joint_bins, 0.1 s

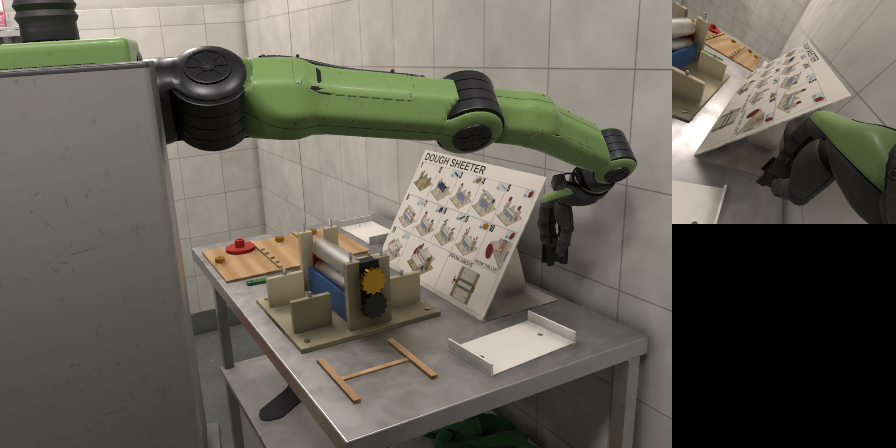R joints -48 84 27 61 86, 235 -761 152, 9 0 -100, 100 -4 9, 18, tips 14 30 124, 21 63 125, 4 64 125, -13 59 121. Torso joints 794. Base. Camera -725 -158 533, 94 -19 -28, -22 -97 -6

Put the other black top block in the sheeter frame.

126 125 129 133 128 10 128 128 128 128 128 128 128 128 128 128 128 128 128 128 128 128
